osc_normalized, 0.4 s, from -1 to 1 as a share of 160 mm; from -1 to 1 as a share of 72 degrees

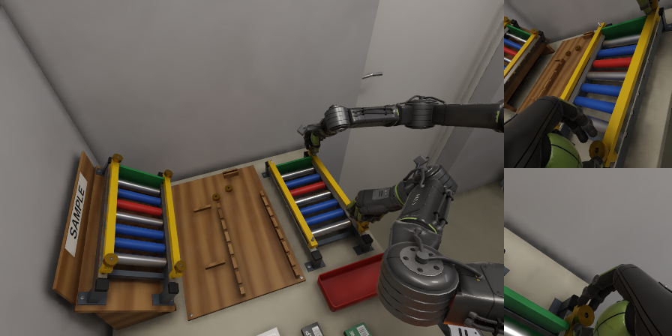R 576 -334 98, 0 0 -100, 54 -84 0, 23, tips 16 29 124, 24 66 126, 6 67 125, -10 43 56, -22 41 51. L 385 -60 113, 0 0 -100, -100 9 0, 24, tips 15 -28 124, 24 -67 125, 6 -68 125, -10 -40 65, -22 -39 59. Base. Camera 504 471 782, 26 -67 -70, -95 -31 -6

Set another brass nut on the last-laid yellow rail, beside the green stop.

[-0.011, -0.004, 0.001, 0.004, 0.002, 0.653, 0.46, 0.002, -0.008, 0.001, 0.000, 0.000, 0.000, 0.000, 0.000, 0.000, 0.000, 0.000, 0.000, 0.000, 0.000, 0.000, -0.001, -0.003, -0.066, 0.000, 0.000, 0.000, 0.42, -0.001, 0.007, 0.004, 0.000, 0.000, 0.000, 0.000, 0.000, 0.000, 0.000, 0.000, 0.000, 0.000, 0.000, 0.000, 0.000, 0.000, 0.000]
